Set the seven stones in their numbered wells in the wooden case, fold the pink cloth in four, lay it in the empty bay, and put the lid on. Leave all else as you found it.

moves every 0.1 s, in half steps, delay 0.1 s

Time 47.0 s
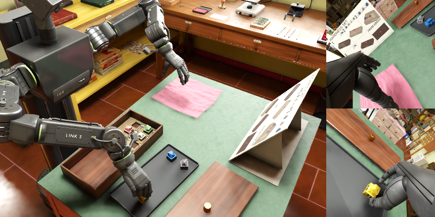C540 R483693376499600500573500432023t512515604i512564605m505537562r492534555l483533550e392626386 L510666495500600500418500557081t513510603i518411604m503410605r489410602l476412586e483624584

R500530498
hold
hold
Rt500503500i500497500
Rt500508500i500491500
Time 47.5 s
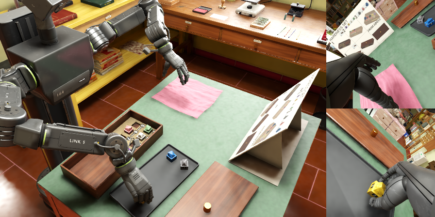C540 R483698375500600500572500431023t512515604i512564605m505537562r492534555l483533550e394629386 L510666495500600500418500557081t513510603i518411604m503410605r489410602l476412586e483624584

Rt500512500i500488500
Rt500511500i501489500
Rt501504499i501495499
Rt501510497i502489496m500500498r500500498l500500499
Rt502516494i503483493m500500497l500500498
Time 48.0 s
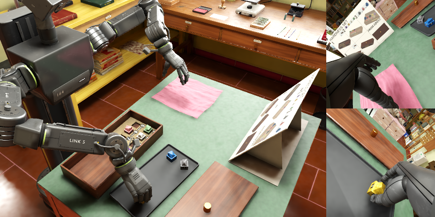C540 R483698376500600500572500431013t512521605i513557606m506537562r492534555l483533550e394629386 L510666495500600500418500557081t513510603i518411604m503410605r489410602l476412586e483624584

Rt502517494r500500497
R498494502t502519494i503482494m500500497l501500498
R498478502m500500497r500500498l501500498e501486504
R498456502r500500498e497474505
R495424511
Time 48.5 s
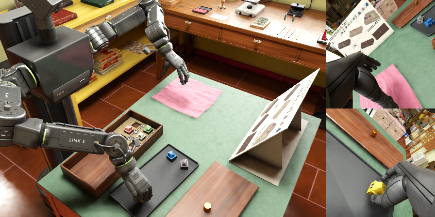C540 R483696376500600500572500431012t513522604i514555605m506537557r492533552l483533547e394629386 L510666495500600500418500557081t513510603i518411604m503410605r489410602l476412586e483624584

R492402527m500500498r500500498l500500498
R486408560500496500500
R479432594500492500500m500500498r499500498
R472462621500490500500m500500498r499501498l500501499e495460513
R469484634502490500500e503464515
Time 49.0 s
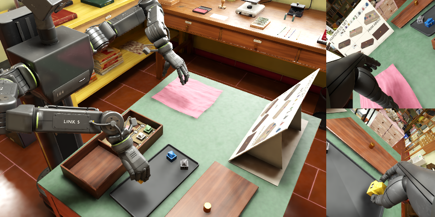C540 R481681385500600500574500432012t512522604i514555605m506537555r492533549l483533545e391620387 L510666495500600500418500557081t513510603i518411604m503410605r489410602l476412586e483624584

R468494638502490500500
R468500640502490502500
R467500642502490502500t503519494i501483494m500501499r500501499l500501499
R468502640500490500500
R468508638500490500500e543480535
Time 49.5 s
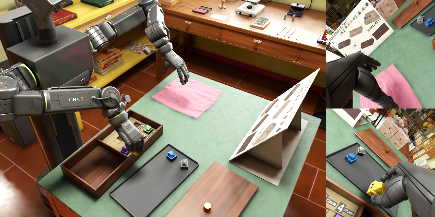C540 R475680412500600500578500437012t513522604i513555605m506538553r492534548l482534543e393614390 L510666495500600500418500557081t513510603i518411604m503410605r489410602l476412586e483624584

R471520627500490500500e549484536
R476536595502492500500e547498529
R485546558
R490540526
hold
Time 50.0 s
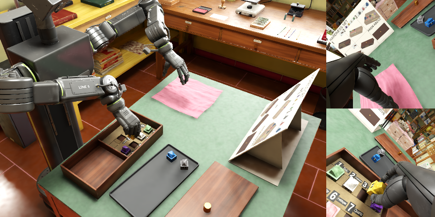C540 R471685432500600500581500441012t514522604i512555605m506538553r492535547l482535543e401612396 L511666495500600500418500557081t513510603i518411604m503410605r489410602l476412586e483624584

hold
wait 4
R498498498
hold
R498498498
hold
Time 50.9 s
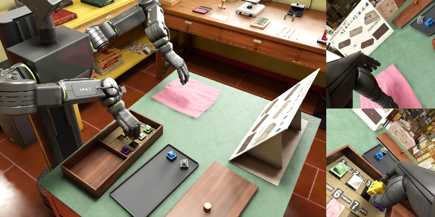C540 R471687433500600500581500442012t514522604i512555605m506538553r492535547l482535543e402614396 L510666495500600500418500557081t513510603i518411604m503410605r489410602l476412586e483624584

hold
R498516498500496500500t501519495r500501499
R498530498500494500500
R499540496500494500500
R498540498500496500500
R498536498
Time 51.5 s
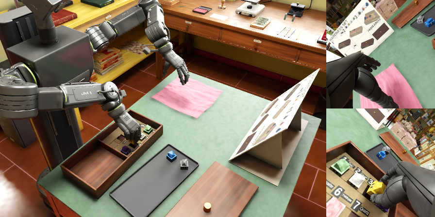C540 R471692432500600500583500444012t513522605i512555605m506538553r492536547l482535543e403616396 L510666495500600500418500557081t513510603i518411604m503410605r489410602l476412586e483624584

R498530500
R496520499
hold
R496504501
hold
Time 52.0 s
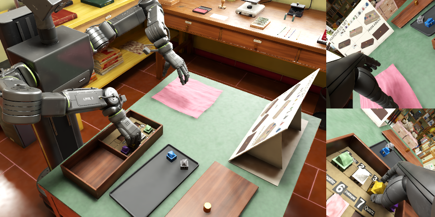C540 R471697432500600500583500444012t513522605i512555605m506538553r492536547l482535543e405620395 L510666495500600500418500557081t513510603i518411604m503410605r489410602l476412586e483624584

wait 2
Rt500510498i501491498
Rt501500500i500499500
Rt500499500i500501500
Rt500499500i500502500
Rt500498500i500502500
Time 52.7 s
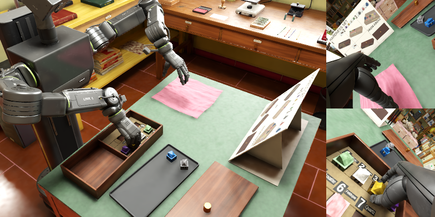C540 R471697432500600500583500444015t513520605i512557605m506538553r492536547l482535543e405620395 L510666495500600500418500557081t513510603i518411604m503410605r489410602l476412586e483624584

Rt500498500i500502500
Rt500494500i500506500m500499504r500500502l500500502
Rt499495500i500505500m500498506r500499503l500499503
Rt499497500m500498506r500498506l500498505
Rm500500505
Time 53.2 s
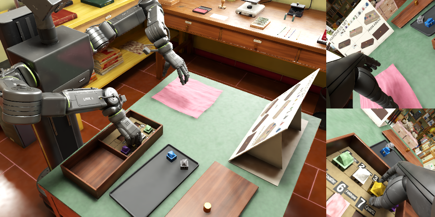C540 R471697432500600500583500444022t513515605i512563605m506536557r492535549l482534545e405620395 L510666495500600500418500557081t513510603i518411604m503410605r489410602l476412586e483624584

Rm500500504l500500503
Rr500500502l501500501
R498490500r500500502l501500501
R498472500l500500501e493480505
R502444498r500500502l500500501e484464507
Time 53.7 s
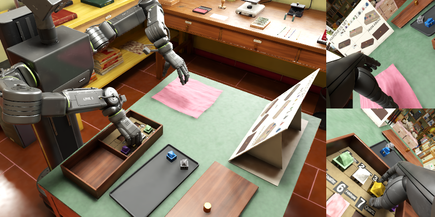C540 R471696432500600500583500444022t512515605i512564605m506536562r492534554l482533549e404619395 L510666495500600500418500557081t513510603i518411604m503410605r489410602l476412586e483624584

R509414496l500500501e477452509
R532410487500506500500e489458514
R561430475500518500500e515476524
R589462463500530500500e545498535
R606488457498538500500e566516544
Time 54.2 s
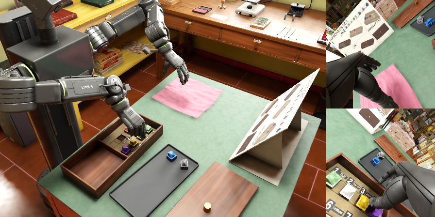C540 R477682430499600500580501440022t512515605i512564605m506536562r492534556l482533550e402612397 L510666495500600500418500557081t513510603i518411604m503410605r489410602l476412586e483624584

R613504454498534498500e575530548
R615516455498524498500e576544546
R602524458498514498500e565548540
R582528465e554548533
R555524476e536536523
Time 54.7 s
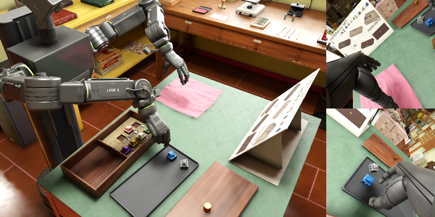C540 R501684421499600500568501427022t512515605i512564605m506536562r492534556l482533550e418619407 L511666495500600500418500557081t513510603i518411604m503410605r489410602l476412586e483624584

R530514486
hold
hold
hold
hold
R503512495
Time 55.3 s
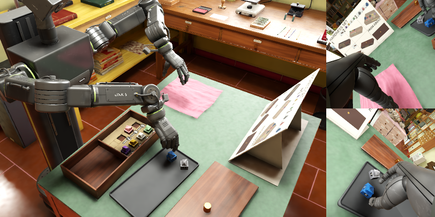C540 R505686419500600500568500426022t512515605i512564605m506536562r492534556l482533550e420622408 L510666495500600500418500557081t513510603i518411604m503410605r489410602l476412586e483624584

R508524492
R511542488
R511550488500500498500
R506552491
R503546495
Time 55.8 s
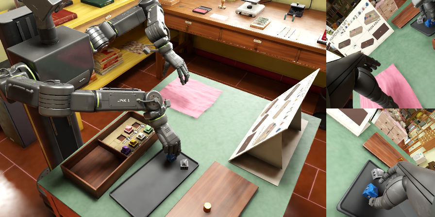C540 R507694417500600500568500426022t512515605i512564605m506536562r492534556l482533550e422627409 L511666495500600500418500557081t513510603i518411604m503410605r489410602l476412586e483624584

R498532498
hold
hold
Rt500504500i500497500
Rt500510500i500491500
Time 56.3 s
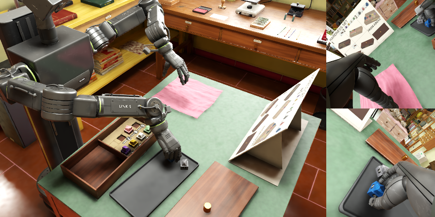C540 R507698417500600500568500426022t512515605i512564605m506536562r492534556l482533550e423630409 L510666495500600500418500557081t513510603i518411604m503410605r489410602l476412586e483624584

Rt500513500i501488500
Rt500504499i500495500
Rt501508498i501492498r500500499l500500499
Rt501515495i502486495m500500498r500500497l500500498
R498496500t502519494i503482494m500500497l501500498
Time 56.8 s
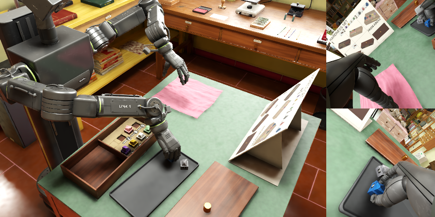C540 R507698417500600500568500426012t512522605i512557606m506536562r492534555l482533549e423630409 L510666495500600500418500557081t513510603i518411604m503410605r489410602l476412586e483624584

R498480500i503483494l501500498
R496456501t502519494i503482494m500500497r500500498l501501498
R490424506m500500497r500500498
R482404516r500500498l500500498
R462410541502494500500
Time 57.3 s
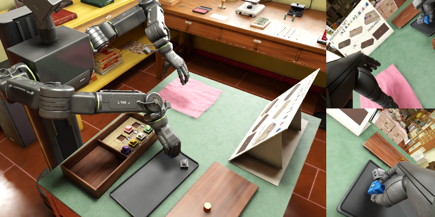C540 R507691417501600500568499426011t513523604i513556605m506536557r492534551l483534546e422627408 L511666495500600500418500557081t513510603i518411604m503410605r489410602l476412586e483624584

R439430568502490500500m500500497r500500498l500500498
R422460589500486500500e471450493
R414480599500486500500e476456499
R410492605500484502500m500501499r500501498l500501499e483450512
R408498606502484502500e487446522
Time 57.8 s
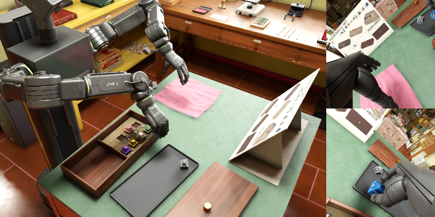C540 R495680432501600500573499431011t513523604i513556605m506536554r492534549l482534544e416617407 L510666495500600500418500557081t513510603i518411604m503410605r489410602l476412586e483624584

R406500606502484502500e490448526
R406502604502486502500e493446537
R409512602502486502500m500501499r499501499l500501499e501450548
R417522594500486502500e510462547
R437538570e518486537
